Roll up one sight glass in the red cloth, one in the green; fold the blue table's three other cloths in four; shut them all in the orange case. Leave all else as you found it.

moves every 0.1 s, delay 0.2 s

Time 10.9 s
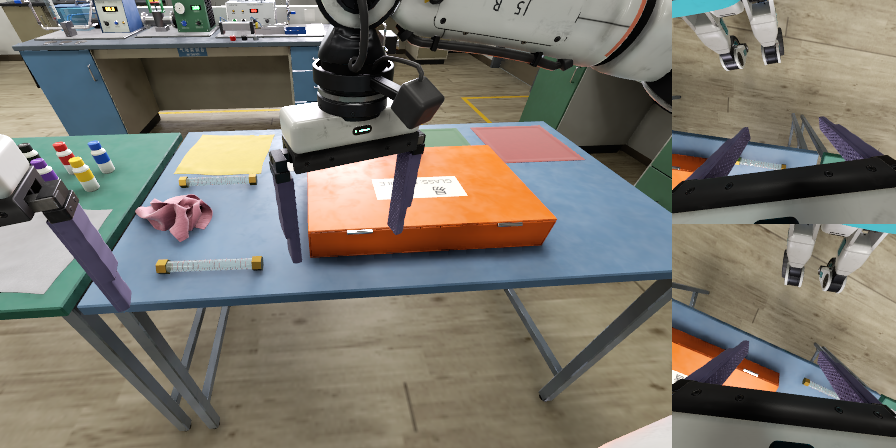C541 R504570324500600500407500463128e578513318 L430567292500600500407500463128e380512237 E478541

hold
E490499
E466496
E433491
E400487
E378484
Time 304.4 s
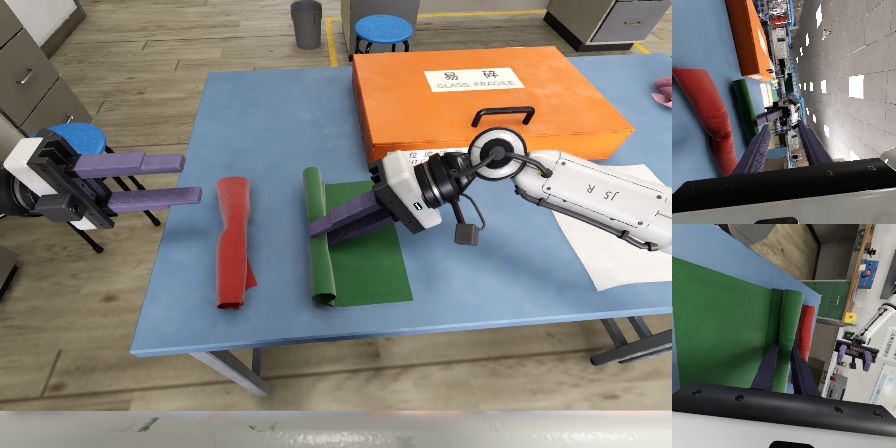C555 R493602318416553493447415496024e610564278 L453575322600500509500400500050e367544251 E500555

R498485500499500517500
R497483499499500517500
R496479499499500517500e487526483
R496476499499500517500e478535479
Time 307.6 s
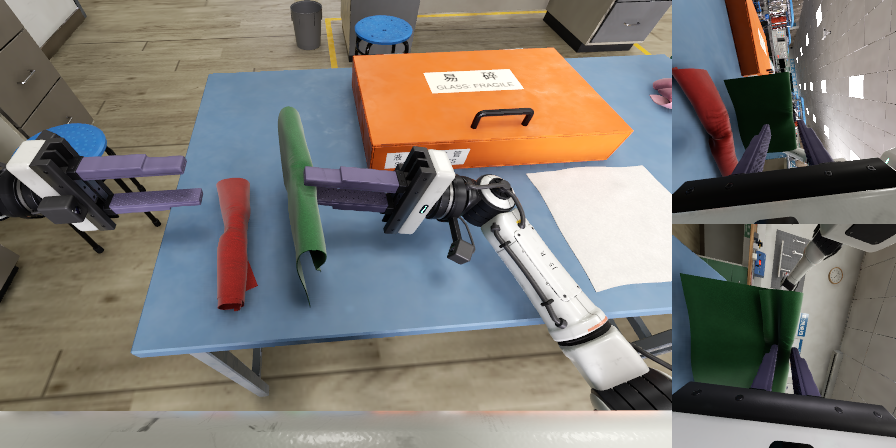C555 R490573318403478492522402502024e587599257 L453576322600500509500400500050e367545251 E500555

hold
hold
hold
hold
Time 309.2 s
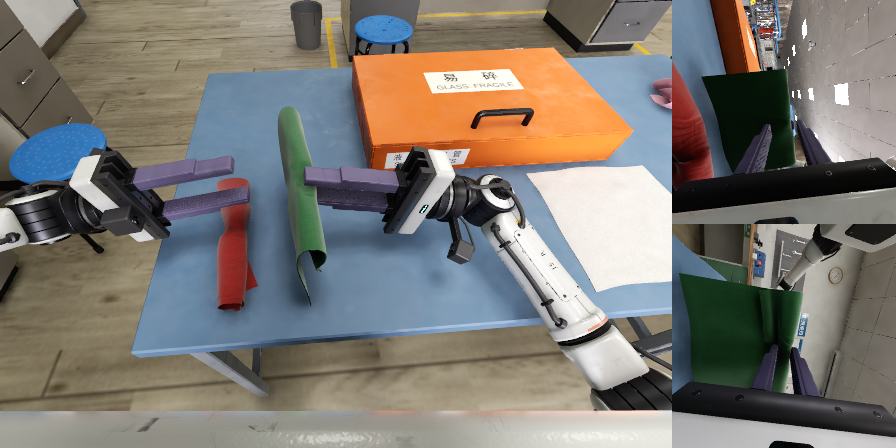C555 R489573318403478492522402502024e587599257 L470575323598488514488401500047e369550254 E500555

L518498501500498498497e505505508
L517498501500499498500
L515498502
L514498502
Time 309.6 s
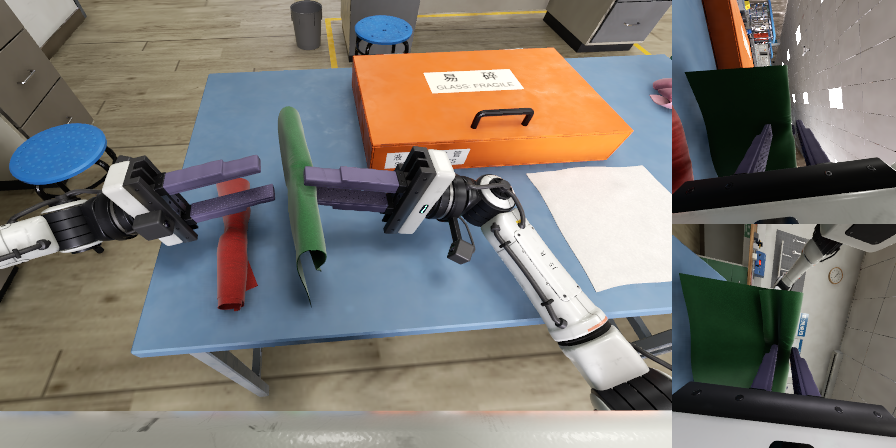C555 R489573318403478492522402502024e587599257 L479575323597483517483401499044e372555258 E500555

L513497503
L514497502
L514498502
L513498502
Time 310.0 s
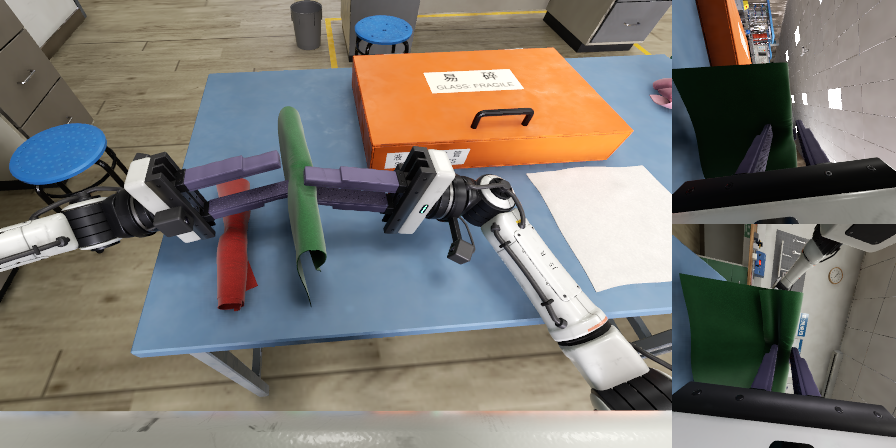C555 R490573318403478492522402502024e587599257 L485574324597483517482402499044e374557261 E500555

L512497502
L510498502
L507499502
L505499501
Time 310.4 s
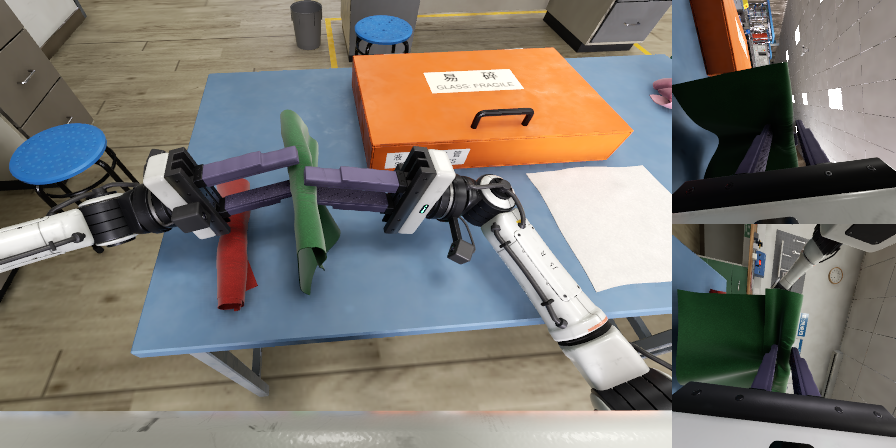C555 R490573318403478492522402502024e587599257 L490573325597483517483402499044e375558263 E500555

hold
hold
hold
hold
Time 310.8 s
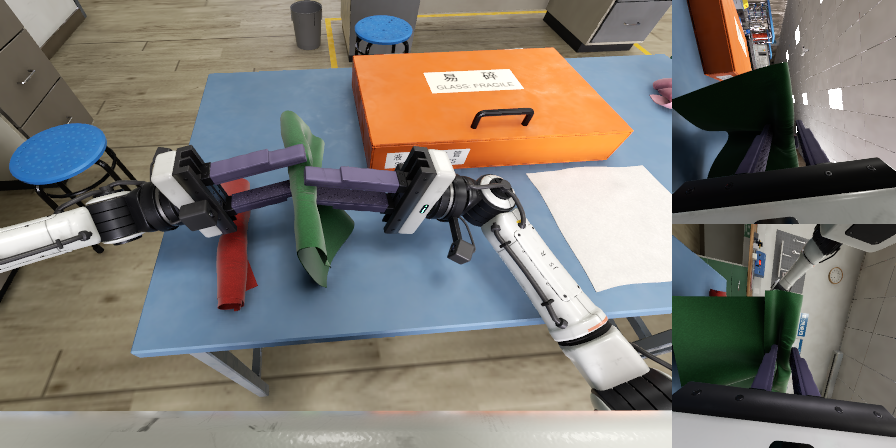C555 R490573318403478492522402502024e587599257 L492572326597483517483402499044e376559264 E500555

L500500500500500500492
hold
hold
hold
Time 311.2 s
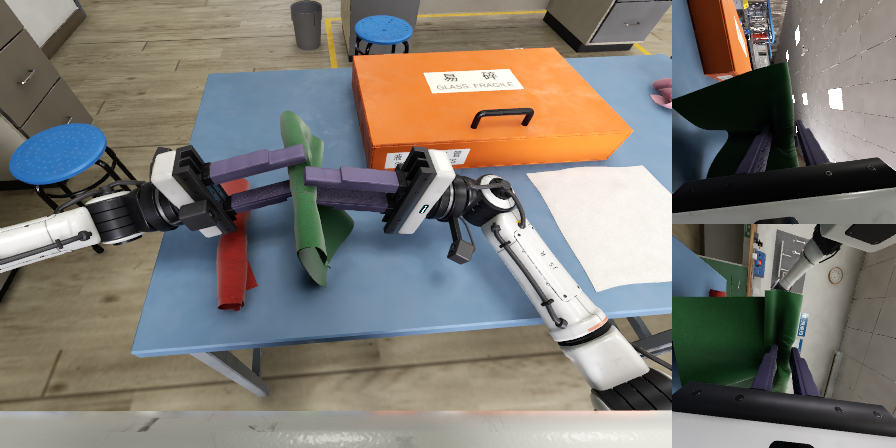C555 R490573318403478492522402502024e587599257 L492572326597483517483402499044e376559264 E500555

L500500500500500500492
hold
R500499501500500500492 L500501500500500500492
R500498501500500501493
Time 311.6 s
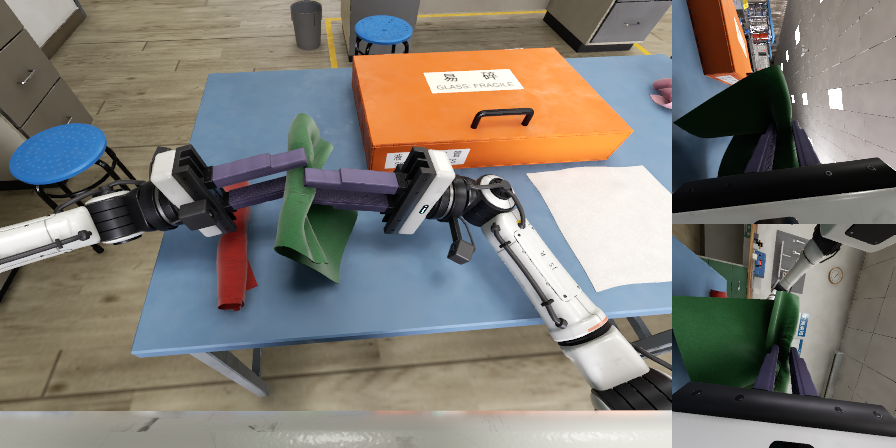C555 R490573318403478491522402502017e587599257 L492572326597483517483402499029e376558264 E500555

L501500499500500500492
R500500500500500500493 L501500499
R499500500501501500496
R499500500
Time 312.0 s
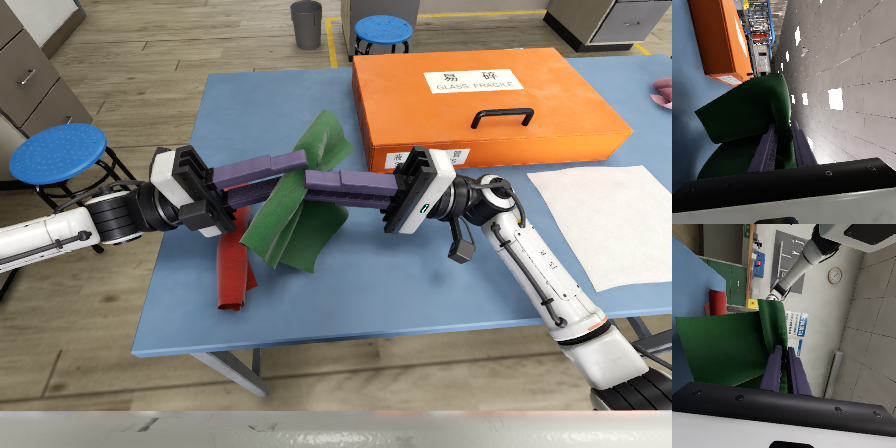C555 R490573318403478491522403503010e587599257 L492573326597483517483401499024e376559264 E500555

R499500500500500500497
hold
R499500500500500500497
hold
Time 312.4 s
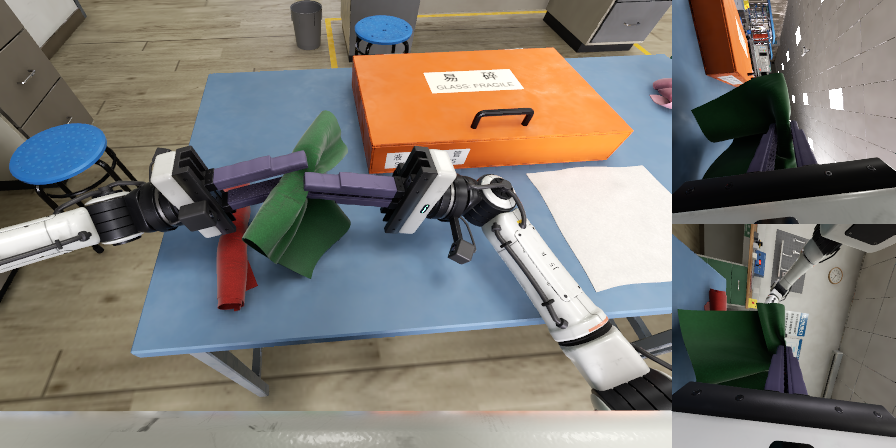C555 R490572318403478491522402502002e587599257 L492573326597483517483401499024e376559264 E500555

hold
hold
hold
hold
